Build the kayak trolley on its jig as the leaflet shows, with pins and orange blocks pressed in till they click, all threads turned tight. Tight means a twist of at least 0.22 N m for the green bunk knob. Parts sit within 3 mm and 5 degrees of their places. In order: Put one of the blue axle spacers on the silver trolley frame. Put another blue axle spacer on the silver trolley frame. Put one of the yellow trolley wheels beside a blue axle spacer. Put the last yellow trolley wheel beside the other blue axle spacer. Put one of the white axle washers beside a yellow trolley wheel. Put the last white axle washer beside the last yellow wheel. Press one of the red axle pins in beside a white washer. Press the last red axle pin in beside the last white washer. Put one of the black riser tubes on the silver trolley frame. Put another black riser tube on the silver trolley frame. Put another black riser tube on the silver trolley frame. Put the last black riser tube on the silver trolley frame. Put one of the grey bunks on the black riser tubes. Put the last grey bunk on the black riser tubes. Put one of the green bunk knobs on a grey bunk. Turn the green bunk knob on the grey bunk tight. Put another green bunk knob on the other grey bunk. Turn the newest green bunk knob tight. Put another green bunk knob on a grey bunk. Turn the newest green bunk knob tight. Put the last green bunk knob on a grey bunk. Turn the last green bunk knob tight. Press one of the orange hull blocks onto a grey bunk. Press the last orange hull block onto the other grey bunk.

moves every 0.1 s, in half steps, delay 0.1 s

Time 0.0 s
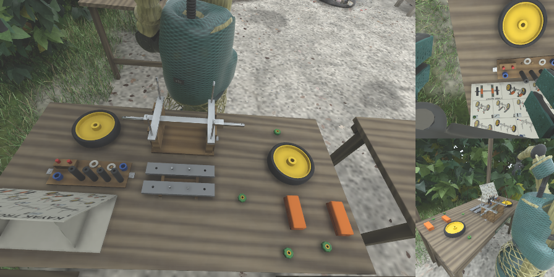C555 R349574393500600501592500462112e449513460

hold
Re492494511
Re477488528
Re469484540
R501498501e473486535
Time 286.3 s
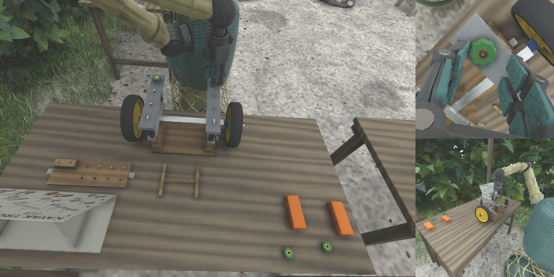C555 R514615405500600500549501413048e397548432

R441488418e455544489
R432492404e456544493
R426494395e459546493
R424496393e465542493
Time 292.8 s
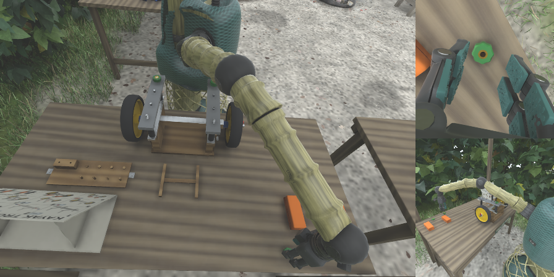C555 R584669266499600500422499437048e528583369

R497500500
hold
R500498503
hold
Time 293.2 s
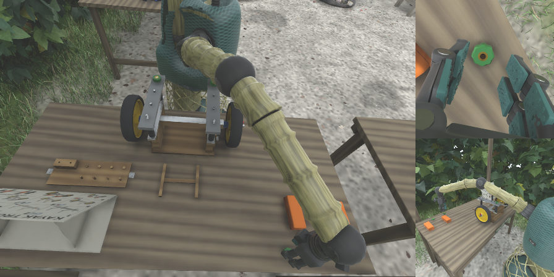C555 R584669266499600500422499437048e528583368

R501500501
R501506501
R500516503
R501526504
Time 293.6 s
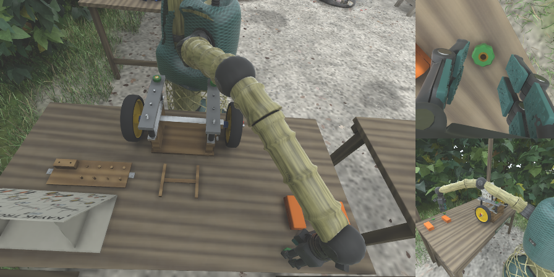C555 R584671266499600500422499437048e528584368

R501532504e514504503
R503534503e517506506
R501530501e513510501
R499526501
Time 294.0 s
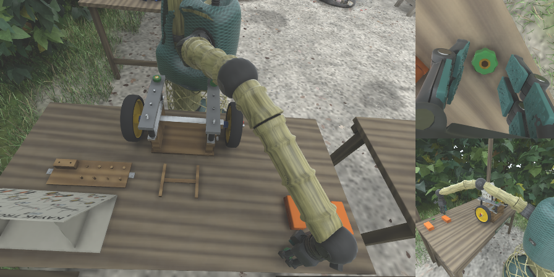C555 R585678266499600500422499437048e531586368

R499518501
R501512501
R501506501
hold
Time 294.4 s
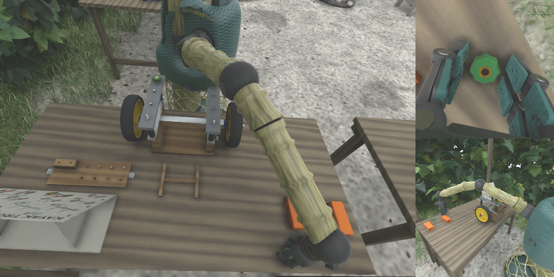C555 R585682266499600500422499437048e532587368

hold
R499498501499500499471
hold
hold
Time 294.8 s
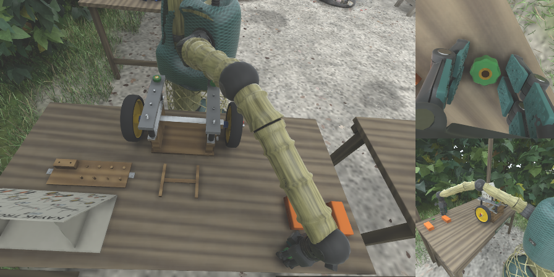C555 R585682266500600500422499437036e531587368

hold
hold
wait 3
R501496501
hold
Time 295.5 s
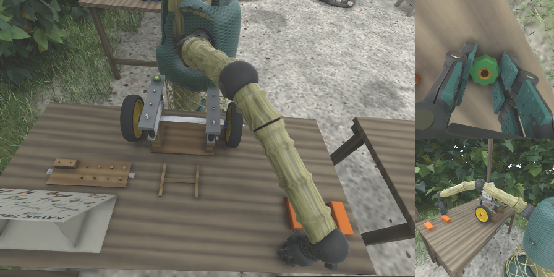C555 R585682266500600500422499437030e531587368

hold
hold
R500492503
R500482503
R500464503
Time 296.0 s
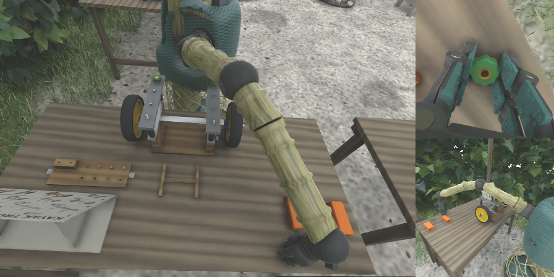C555 R585680266500600500422499437030e531586368

R499450504500498500500
R490442510500488500500
R476442518501476501500
R456442533501458501500e436436516
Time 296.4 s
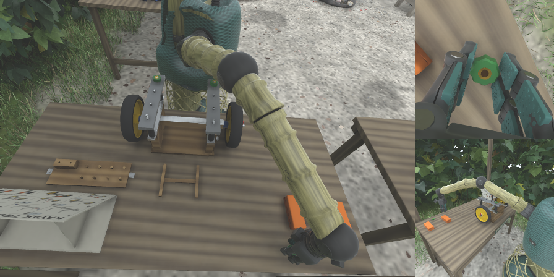C555 R582669268500600500428499430030e527578371

R439444547500440500500e415420520
R425446558500424500500e411410533
R418452565501414501500e401418534
R414456567501410501500e383434530
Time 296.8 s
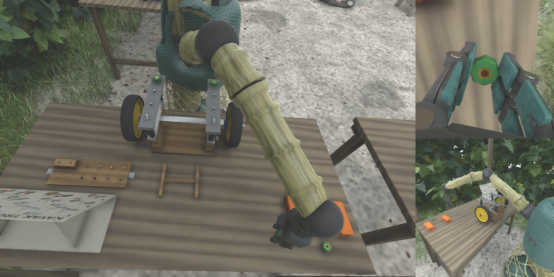C555 R567658280500600499475499403030e507560377

R407458565501410501500e370450528
R408458564501412501500e367464528
R414458564501414501500e388460538
R417458564501414501500e419450552
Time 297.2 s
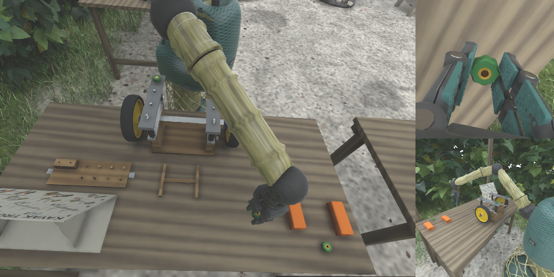C555 R546649296501600499547499412030e480549385

R414456564501412504500e442440567
R414456558501414504500e458438571
R424462548501424501500e473444566
R434470538501434501500e509442568
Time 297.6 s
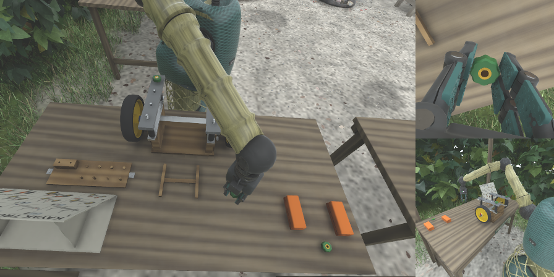C555 R528641308501600499589499455030e469537400

R439472535501438501500e547434578
R441466537500438503500e564434581
R439464538500438503500e564442578
R436466541501436501500e561450572
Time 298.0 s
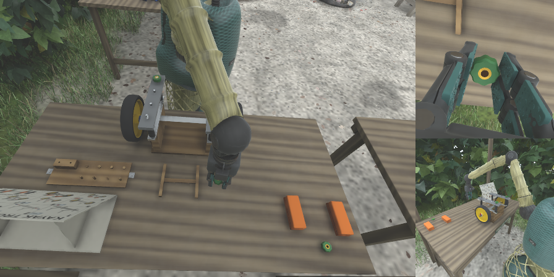C555 R517635315500600500600500494030e479523416

R435470540501436501500e557456571
R435470542500434500500e552462569
R435466548499432501500e552468569
R436466552500432503500e552472566
